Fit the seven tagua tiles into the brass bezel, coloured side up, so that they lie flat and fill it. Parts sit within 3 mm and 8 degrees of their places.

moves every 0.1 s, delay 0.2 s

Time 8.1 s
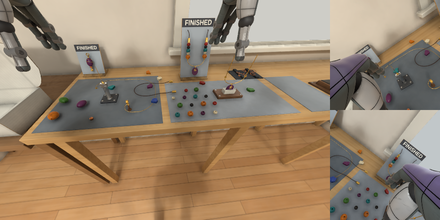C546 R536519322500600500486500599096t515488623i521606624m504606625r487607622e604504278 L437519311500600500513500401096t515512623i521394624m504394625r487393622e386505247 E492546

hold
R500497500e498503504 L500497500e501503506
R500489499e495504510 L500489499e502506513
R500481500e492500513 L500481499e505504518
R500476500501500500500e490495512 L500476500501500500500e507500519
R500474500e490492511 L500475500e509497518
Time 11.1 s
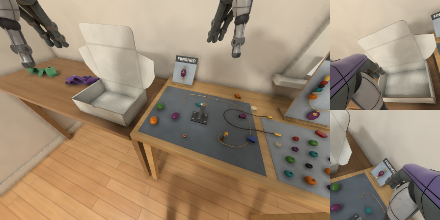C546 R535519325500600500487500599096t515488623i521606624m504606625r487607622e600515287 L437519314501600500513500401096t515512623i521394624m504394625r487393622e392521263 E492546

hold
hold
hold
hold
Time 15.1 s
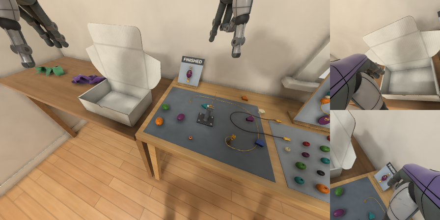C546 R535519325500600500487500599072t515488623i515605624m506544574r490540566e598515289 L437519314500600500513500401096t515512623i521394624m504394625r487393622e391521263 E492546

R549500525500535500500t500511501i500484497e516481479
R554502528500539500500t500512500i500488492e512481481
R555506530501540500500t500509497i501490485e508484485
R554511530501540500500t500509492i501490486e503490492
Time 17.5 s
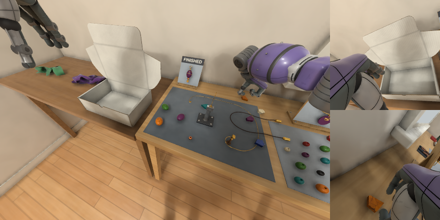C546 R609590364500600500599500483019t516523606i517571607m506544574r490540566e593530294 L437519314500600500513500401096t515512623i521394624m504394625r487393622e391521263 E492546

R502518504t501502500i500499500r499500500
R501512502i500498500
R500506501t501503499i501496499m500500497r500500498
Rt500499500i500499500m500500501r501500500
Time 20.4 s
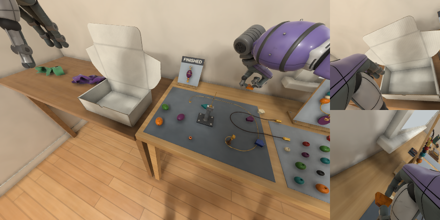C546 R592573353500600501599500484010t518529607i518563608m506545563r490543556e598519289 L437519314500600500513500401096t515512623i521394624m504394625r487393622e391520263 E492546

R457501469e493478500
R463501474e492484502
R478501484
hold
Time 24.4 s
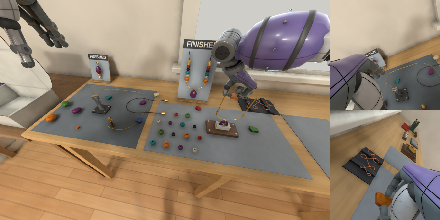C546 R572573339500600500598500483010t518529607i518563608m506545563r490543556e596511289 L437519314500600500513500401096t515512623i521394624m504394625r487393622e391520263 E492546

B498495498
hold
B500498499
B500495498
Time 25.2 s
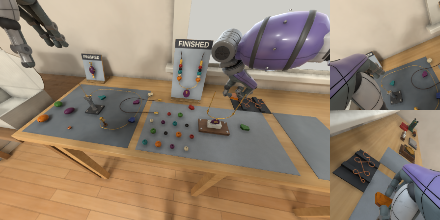C546 R572573339500600500598500483010t518529607i518563608m506545563r490543556e597511289 L437519314500600500513500401096t515512623i521394624m504394625r487393622e392520263 E492546

B498478492
Rt499506497 B497475491
B496473491
B496470490
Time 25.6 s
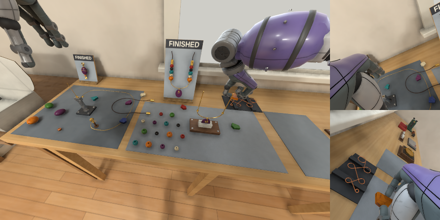C546 R572573339500600500598500483010t517529607i518563608m506545563r490543556e596511289 L437519314500600500513500401096t515512623i521394624m504394625r487393622e391520262 E492546

B496468489
B496466488
B496464487
B496463487
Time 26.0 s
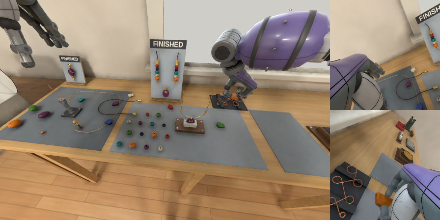C546 R572573339500600500598500483010t517529607i518564608m506545563r490543556e598511289 L437519314500600500513500401096t515512623i521394624m504394625r487393622e393520263 E492546

B496462487
B495462486
B495461486
B495460486
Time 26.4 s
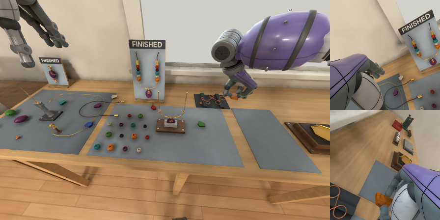C546 R572573339500600500598500483010t517529607i518564608m506545563r490543556e596511289 L437519314500600500513500401096t515512623i521394624m504394625r487393622e391520262 E492546

B495460486
B495461486
B495461486
B496462487
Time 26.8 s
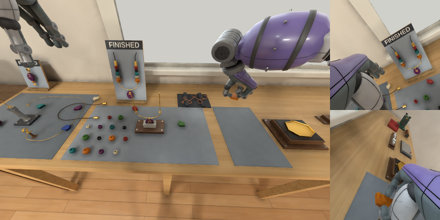C546 R572573339500600500598500483010t517529607i518564608m506545563r490543556e596511289 L437519314500600500513500401096t515512623i521394624m504394625r487393622e391520262 E492546

B496463487
B496465488
B496467488
B496469489
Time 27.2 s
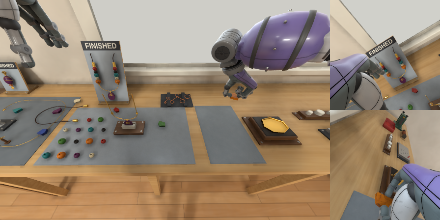C546 R572573339500600500598500483010t517529607i518564608m506545563r490543556e596511289 L437519314500600500513500401096t515512623i521394624m504394625r487393622e391520262 E492546

B496471490
B497473491
B498476491
B498479492
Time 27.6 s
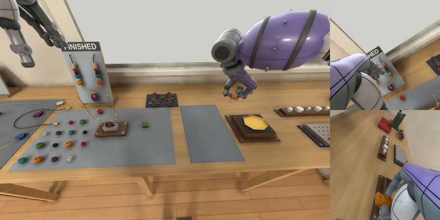C546 R572573339500600500598500483010t517529607i518564608m506545563r490543556e595511289 L437519314500600500513500401096t515512623i521394624m504394625r487393622e391520263 E492546

B498482494
B498486495
B498489496
B499492497
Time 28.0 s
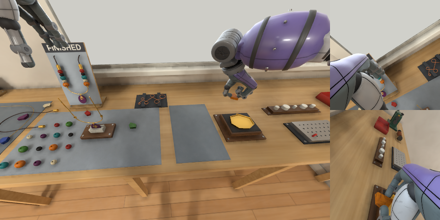C546 R572573339500600500598500483010t517529607i518564608m506545563r490543556e595511289 L437519314500600500513500401096t515512623i521394624m504394625r487393622e390520263 E492546

B500495499
hold
hold
hold
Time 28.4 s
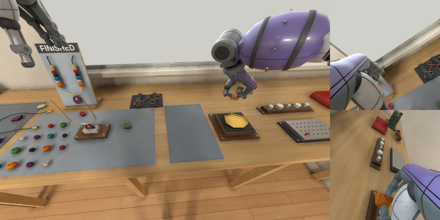C546 R572573339500600500598500483010t517529607i518564608m506545563r490543556e595511289 L437519314500600500513500401096t515512623i521394624m504394625r487393622e390520263 E492546

hold
hold
hold
hold
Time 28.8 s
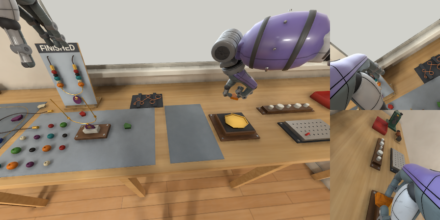C546 R572573339500600500598500483010t517529607i518564608m506545563r490543556e596511289 L437519314500600500513500401096t515512623i521394624m504394625r487393622e391520263 E492546

R500500493500512500500e496494501
R500500486500525500500e494492502
R499500481500534500500
R499500479500538500500
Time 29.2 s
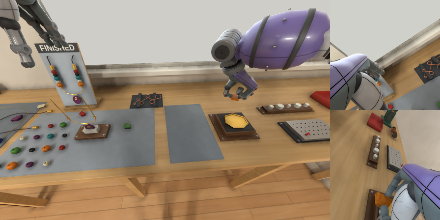C546 R572573336500600500594500466010t517529607i518564608m506545563r490543556e594509290 L437519314500600500513500401096t515512623i521394624m504394625r487393622e391520263 E492546

R500500478500540500500e502498498
R500500477500541500500e505496495
R500502478500540500500e510500492
R500506478499541500500
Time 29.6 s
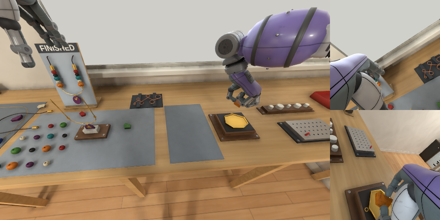C546 R572573327500600501560501420010t517529607i518564608m506545563r490543556e595509289 L437519314500600500513500401096t515512623i521394624m504394625r487393622e391520263 E492546

R500513478499541501500
R500521479500538500500
R500526484500527500500
R500526491500515500500
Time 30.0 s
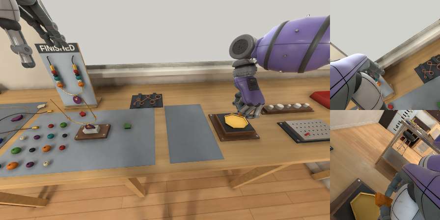C546 R572579318500600500506500400010t517529607i518564608m506545563r490543556e603513283 L437519314500600500513500401096t515512623i521394624m504394625r487393622e391520262 E492546

R500517497
R500506500500501500500
hold
hold
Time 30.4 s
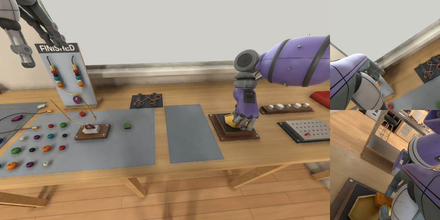C546 R572586316501600500492500400010t517529607i518564608m506545563r490543556e605517282 L437519314500600500513500401096t515512623i521394624m504394625r487393622e391520262 E492546

R500500500500501500500
R499502500501503500500
R499504501502504500500
R499504500
R499504500
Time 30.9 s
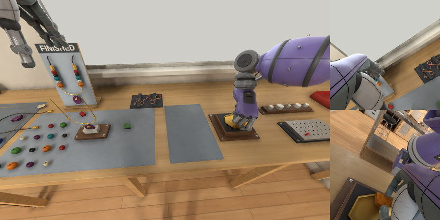C546 R572586316501600501489501401010t517529607i518564608m506545563r490543556e606517282 L437519314500600500513500401096t515512623i521394624m504394625r487393622e391520263 E492546

R500504500
hold
R501501499
Rt501504498i501495498
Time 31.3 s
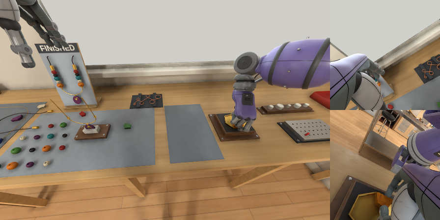C546 R571588316501600502488502401010t517529607i518564608m506545563r490543556e606518282 L437519314500600500513500401096t515512623i521394624m504394625r487393622e391520263 E492546

Rt500502499i500498499
Rt500499500i500501500
Rt500498500
Rt500497500i500502500
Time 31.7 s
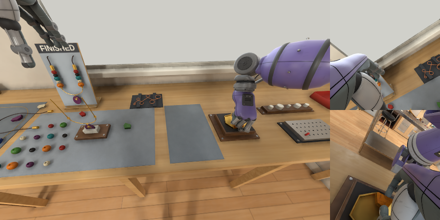C546 R572588316501600502488502401010t517529607i518564608m506545563r490543556e606518282 L437519314500600500513500401096t515512623i521394624m504394625r487393622e391520263 E492546

Rt499496500i499505500m500500502r500499502
Rt500498500m500499506r500499505
Rm500500506r500499505
Rm500500506r500499506
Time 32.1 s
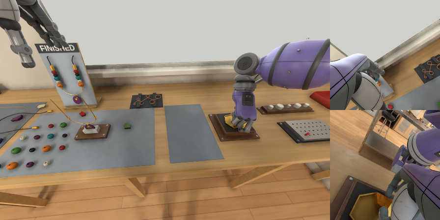C546 R572588316501600502488502401016t516525607i517568608m506544565r490542558e606518282 L437519314500600500513500401096t515512623i521394624m504394625r487393622e391520263 E492546

Rm500500505r500499505
Rm500499504r500499504
hold
Rm500500501
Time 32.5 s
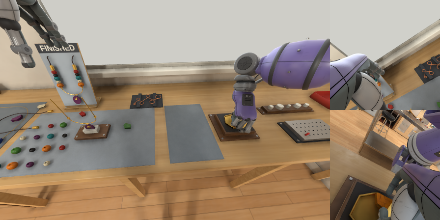C546 R572588316501600502488502401016t517525607i517569608m506543573r490540565e606518282 L437519314500600500513500401096t515512623i521394624m504394625r487393622e391520263 E492546

Rm500500501 E502500
E517500
E546500
E581500
E610500
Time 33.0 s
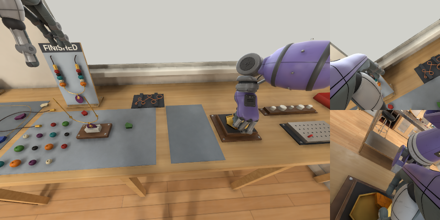C546 R577588311501600502482502402016t517525607i517569608m506543574r490540566e609518275 L442519318500600500507500400096t515512623i521394624m504394625r487393622e393520269 E496546

E626500
E627500
E612500
E580500
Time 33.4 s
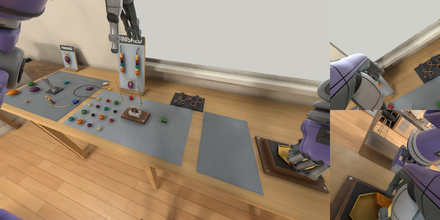C546 R609588258502600501433502426016t517525607i517569608m506543574r490540566e617518210 L498519335500600500453500412096t515512623i521394624m504394625r487393622e430520320 E528546

hold
hold
hold
hold
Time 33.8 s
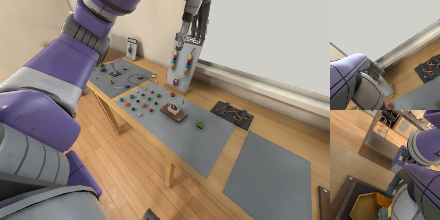C546 R612588235502600501419502442016t517525607i517569608m506543574r490540566e610518187 L520519333500600500436500423096t515512623i521394624m504394625r487393622e451520332 E540546

hold
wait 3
Li498500500m500512501r500507501
Li496500500m500543488r500533498
Li495500500m501558464r501561474
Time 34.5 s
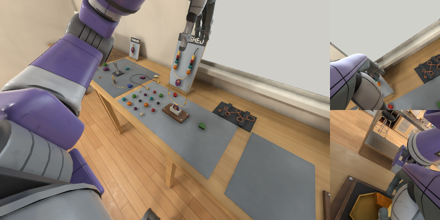C546 R612588235502600501418502442016t517525607i517569608m506543574r490540566e610518186 L520519333500600500436500423096t515512623i520394624m504403626r488399622e451520333 E540546

Lm502542455r502553453
Li498500500m502518467r499527453
Lr501506475
Lm500502493
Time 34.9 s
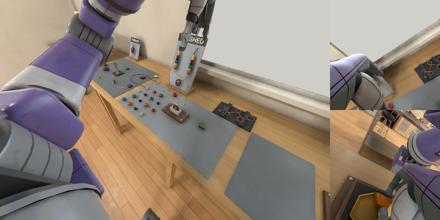C546 R612588235502600501418502442016t517525607i517569608m506543574r490540566e610518186 L520519333500600500436500423072t515512623i516396624m506455582r489459578e451520333 E540546

Lm500500496r501500495
R500495500 L495500508500498500500t500495501i500505501e492497499
R500484500499500501500e500499499 L484500524500493500500t500490502i500510502e475492495
R502479500499495502500e499494502 L473500539500488500500t500488501i500512501r500500499e462487491
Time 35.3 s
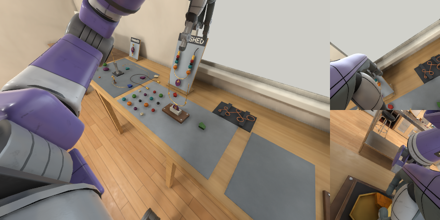C546 R612587235502600501418502442016t517525607i517569608m506543574r490540566e610518186 L519519335500600500438500422067t515509624i515398625m506456575r490459567e450520333 E540546

R507486499499485501500 L466500548500485500500t500489499i500513494e460486488
R514492498500475500500 L463501553500484500500t500490494i500511491e466493489
R519495497500467500500 L462503555500484500500t499489488i500511484
R521495497500463500500 L464508553501484500500t501489484i501511488
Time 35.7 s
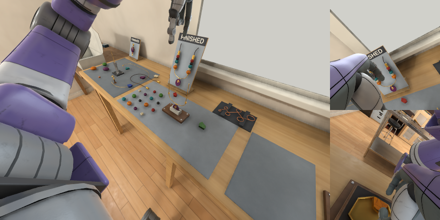C546 R615581234500600500432500427016t517525607i517569608m506543574r490540566e610515188 L506518353500600499454500411045t515495623i515414620m506456575r490459567e435515328 E540546

R523494496499459500500 L464512554501483500500t501490488i501510493
R525493496499456499500e498492498 L464516553501484500500t500495494i500503498
R526495496500456499500e498492493 L465520550501485500500t500497498i500503499
R528497495500456500500 L467525549501485500500t500498499i500501499
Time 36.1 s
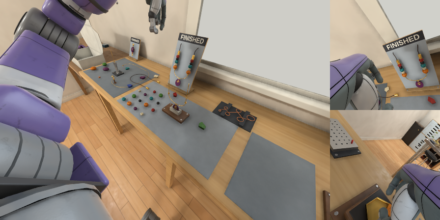C546 R626578232500600500493500400016t517525607i517569608m506543574r490540566e610513190 L489524379501600499478499402026t516482607i516426608m506456575r490459566e429518327 E540546

R529496494500456500500 L468529547501485501500t501496499i501505499m500500498r500500499
R531494494500456499500 L469535547501485501500t500499500i500501500m500500499
R530491495500458499500 L471539544501487500500t500498499i500502499
R529488495500462500500e495508467 L474542540501488500500t500499500i500498500m500500501
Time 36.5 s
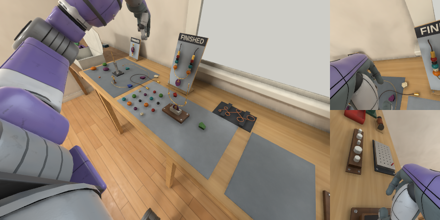C546 R639576230500600500554500416016t517525607i517569608m506543574r490540566e609512182 L475538399500600499500499400022t516480606i517429607m506456574r490459566e428522327 E540546

R528485495501465500500e495515468 L476546537501489500500
R528482495501467499500e494515470 L479551533501490500500
R527479495500470499500e493513472 L482556529501491500500
R524477495500474499500 L486559524501493500500
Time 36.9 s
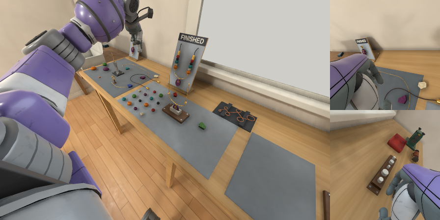C546 R651569228500600500588500453016t517525607i517569608m506543574r490540566e606517169 L464558414500600500516499401022t516478606i517428607m506456574r490459566e429528328 E540546

R522477495500477500500 L490563518500495500500
R520476497500481500500 L494560512500496500500
R518477497500484500500 L498553506
R512482498501489500500 L501537502
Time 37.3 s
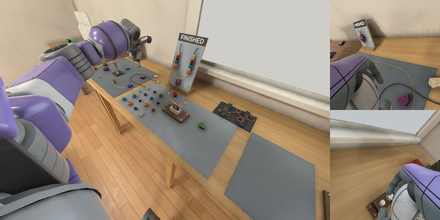C546 R660559226500600500598500482016t517525607i517569608m506543574r490540566e604519162 L460583421500600499523499403022t516478606i517428607m506456574r490459566e433535329 E540546

R505491498 L501518500501500500500
R501497500500499499500
R500500500
L500500500
